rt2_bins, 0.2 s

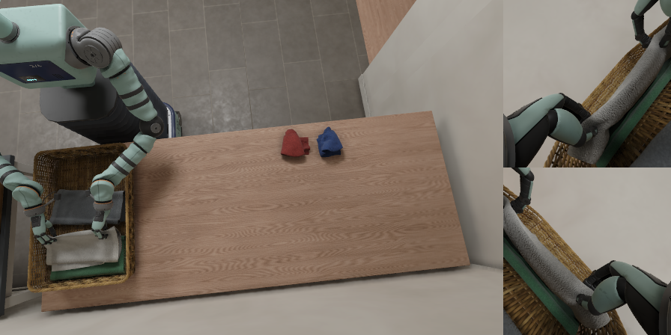R 634 -112 86, 52 6 -85, 85 9 52, 4, tips 14 34 103, 18 50 105, 4 51 105. L 633 88 84, 52 -9 -85, -84 15 -52, 1, tips 14 -35 102, 18 -50 105, 3 -48 104. Base. Camera 643 685 1186, -20 0 -98, 9 100 -1

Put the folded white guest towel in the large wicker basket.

0 120 129 125 127 131 126 255 128 128 128 128 128 128 128 128 128 120 129 125 128 131 131 255 128 128 128 128 128 128 128 128 128 128 128 128
